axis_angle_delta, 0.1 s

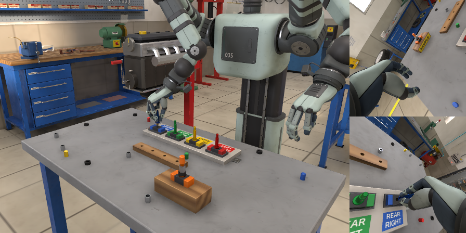R 409 -144 63, 0 0 -100, 76 -65 0, 2, tips 13 30 105, 20 43 106, 6 47 105, -8 36 49. L 433 350 154, -1 0 -100, -97 26 1, 34, tips 13 -16 104, 20 -62 105, 5 -63 105, -9 -34 55. Base. Camera 1074 538 411, -70 -63 -34, -67 74 0

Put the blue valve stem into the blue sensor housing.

right position: 0.1 0.0 -0.1; rotation: 1.00 0.02 0.04 0.7; gripper: 0.0; thumb: 0.1 0.8 -0.2; index: -0.1 -0.3 -0.1; middle: 0.0 -0.3 -0.2; ring: 0.0 0.0 0.0
left position: 0.0 0.0 0.0; gripper: 3.4; thumb: 0.0 0.1 0.0; index: 0.0 0.0 0.0; middle: 0.0 0.0 0.0; ring: 0.1 0.1 0.0
